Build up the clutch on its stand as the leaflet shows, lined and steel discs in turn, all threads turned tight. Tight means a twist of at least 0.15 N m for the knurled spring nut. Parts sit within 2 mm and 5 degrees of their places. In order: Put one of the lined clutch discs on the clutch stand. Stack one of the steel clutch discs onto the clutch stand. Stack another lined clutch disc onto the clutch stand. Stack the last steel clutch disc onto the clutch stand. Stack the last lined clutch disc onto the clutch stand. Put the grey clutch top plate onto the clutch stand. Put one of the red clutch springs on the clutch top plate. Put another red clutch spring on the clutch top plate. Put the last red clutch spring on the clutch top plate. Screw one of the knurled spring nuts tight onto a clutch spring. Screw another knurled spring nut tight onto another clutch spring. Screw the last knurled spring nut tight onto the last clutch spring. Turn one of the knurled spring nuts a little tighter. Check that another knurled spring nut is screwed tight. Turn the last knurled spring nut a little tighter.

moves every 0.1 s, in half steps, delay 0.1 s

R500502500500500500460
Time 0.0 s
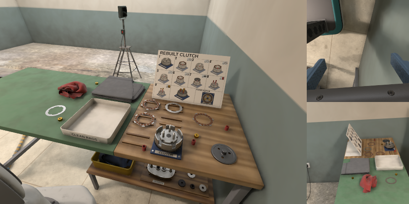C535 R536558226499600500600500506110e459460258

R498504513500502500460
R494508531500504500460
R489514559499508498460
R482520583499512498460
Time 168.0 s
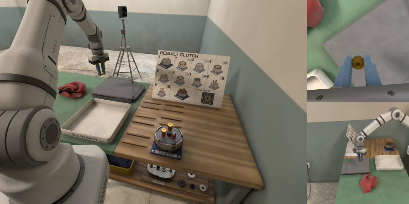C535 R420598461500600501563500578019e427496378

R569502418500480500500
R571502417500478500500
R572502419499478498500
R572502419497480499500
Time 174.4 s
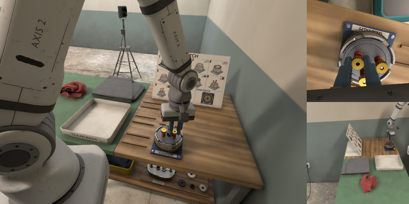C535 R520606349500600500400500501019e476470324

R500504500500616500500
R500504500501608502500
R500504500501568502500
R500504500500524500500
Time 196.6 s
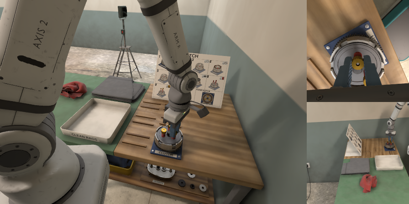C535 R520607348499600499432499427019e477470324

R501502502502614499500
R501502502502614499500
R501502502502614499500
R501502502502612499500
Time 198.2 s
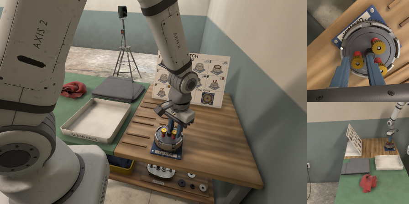C535 R520607349500600501432499573027e477470324

R500502500500404500500
R500504500500402500500
R500504500500400500500
R500502500500400500500
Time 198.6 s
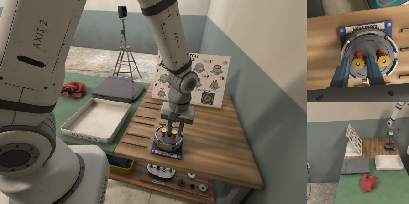C535 R520607349500600500402500518027e477470324

R500502500499400498500
R500502500499400498500
R500502500498400501500
R500502500498400501500
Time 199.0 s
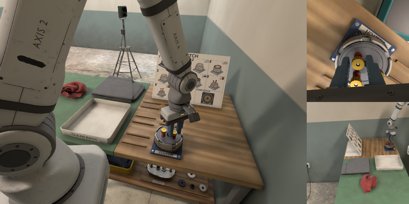C535 R520607349500600500415500447027e476470324

R500502500500400500500
R500502500500408500500
R500502500500442500500
R500502500500478500500
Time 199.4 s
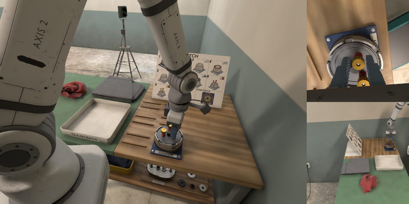C535 R520607349500600500471500404027e477470324

hold
hold
R500502500500502500473
hold
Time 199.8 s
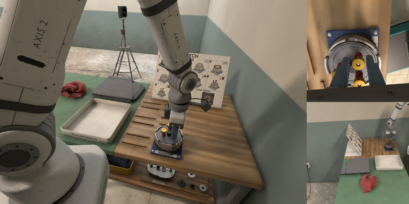C535 R520607349500600500481500402027e477470324

R500502500500500500500
hold
hold
hold
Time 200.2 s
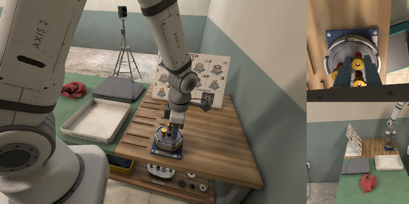C535 R520607348500600500480500402020e477470324

R501502502500506500500
R501502502500540500500
R501502502500578500500
R501502502500598500500
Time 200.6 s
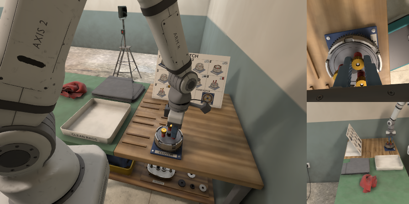C535 R520607348500600500462500408020e477470324

R501502502500602500500
R501502502500600500500
R501502502502600499500
R501502502502602499500
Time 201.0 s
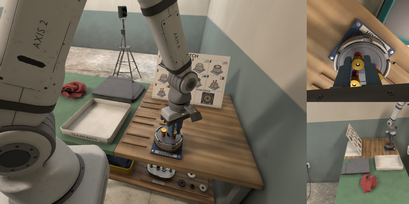C535 R520607348500600500410500457020e477470324

R501502502502602499500
R501502502502600499500
R501502502502600499500
R501502502500600500500
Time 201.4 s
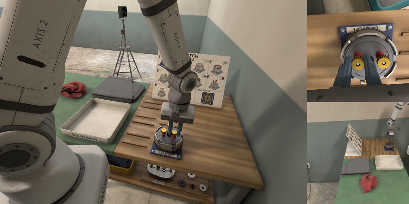C535 R520607348500600500404500529020e477470324

R500502500500594500500
R500502500500560500500
R499502498500524500500
hold
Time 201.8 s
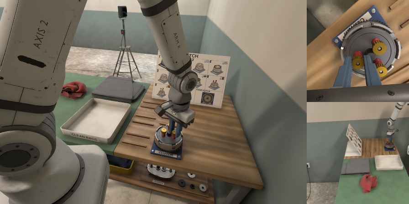C535 R520607349500600500432500574019e477470324

hold
R500502500500502500510
R500502500500502500509
hold
hold
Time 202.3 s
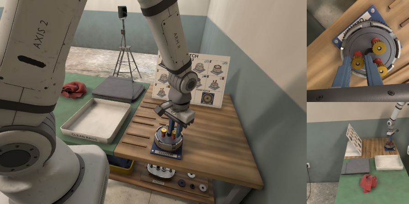C535 R520607349500600500433500574027e477470324

hold
hold
R500498500500482500500
R500488500500450500500
R497480499500426500500
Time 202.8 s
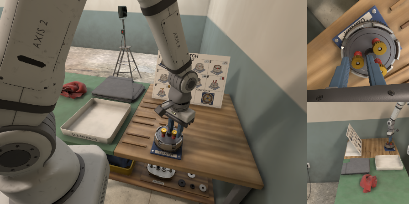C535 R520606349500600500426500568028e476470324

R494478501500416500500
R486484503500412500500
R480494504500412500500
R476500506500412500500
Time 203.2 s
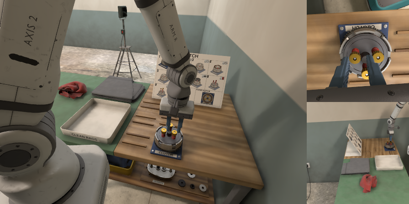C535 R518602349500600500401500512028e472468322

R473500506500412500500
R473502506500412500500
R473504506500412500500
R478510505500412500500
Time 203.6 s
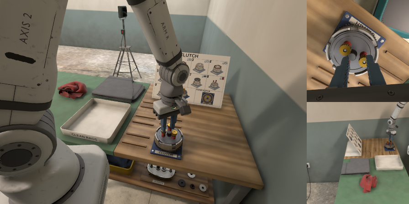C535 R512602350500600500414500449028e469467322

R486518503500412500500
R492524502500414500500
R497526502500420500500
R498520501499440498500
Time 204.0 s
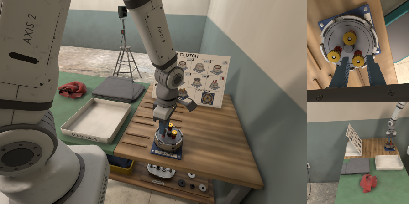C535 R509605351500600501461500408028e470467324

R500510500499472498500
hold
hold
R500502500500500500472
hold
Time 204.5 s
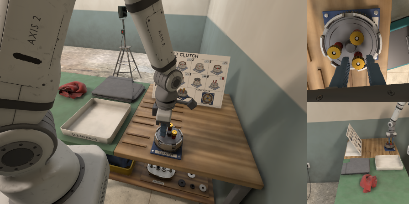C535 R509607351500600500480500402028e471468325

hold
hold
hold
hold
R501502502501526502500
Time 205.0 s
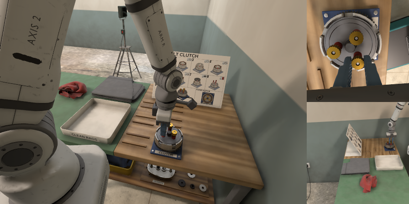C535 R509607351500600500480500402020e471468325

R501502502501568502500
R501502502500600500500
R500502500500612500500
R500502500502614499500
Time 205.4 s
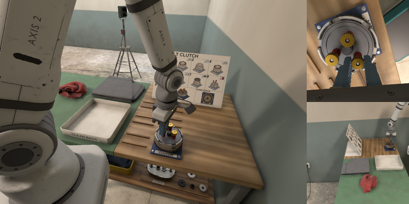C535 R509607351500600500442500419020e471468325

R500502500502614499500
R500502500500600500500
R500502500501574502500
R499502498500556500500
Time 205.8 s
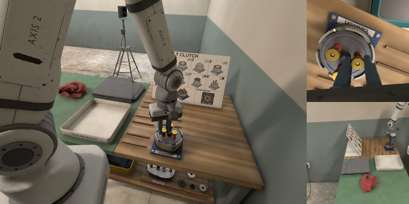C535 R509607351500600500401500484020e471468325

R499502498500550500500
R500502500500548500500
R500502500500548500500
R499502498500548500500
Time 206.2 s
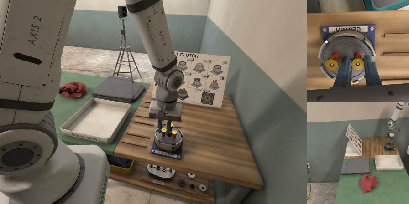C535 R510607351500600500402500522020e471468325

R499502498500548500500
R500502500500538500500
R498502501500520500500
hold
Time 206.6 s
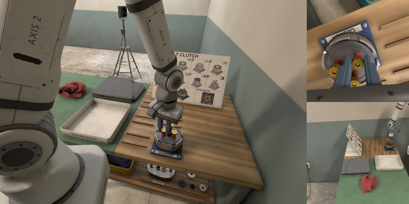C535 R510607351500600500414500551020e471468325

hold
R500502500500500500510
R498502501500500500508
hold
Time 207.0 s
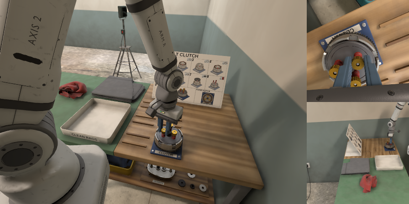C535 R510607351500600500415500553022e471468325

R500502500
R502500499500494500500
R500490500500466500500
R501480502500434500500
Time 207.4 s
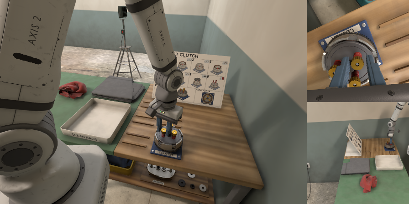C535 R509607351500600500415500552028e471468325

R506478506500416500500
R510482510500412500500
R516490516500408500500
R519498522500406500500
